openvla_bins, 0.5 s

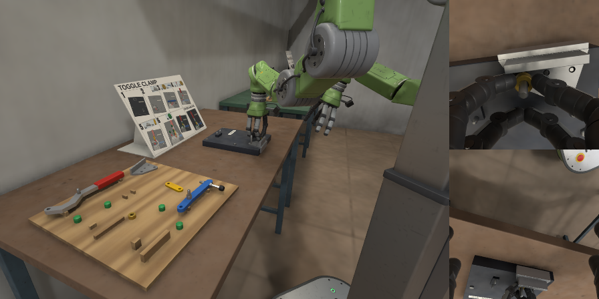R 367 -99 967, -36 86 37, -2 39 -92, 126, tips 18 -74 147, 18 74 147, -18 74 147, -18 -74 147. L 133 -56 1010, -1 92 38, -54 32 -78, 12, tips 19 13 146, 18 -15 146, -18 -5 146, -18 6 146. Base. Camera 391, 1 -92 -39

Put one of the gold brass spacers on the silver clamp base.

128 128 128 128 128 128 255 128 128 128 128 128 128 128 128 128 128 128 128 128 131 130 128 128 128 0 128 128 128 128 128 128 128 128 128 128 128 128 128 128 128
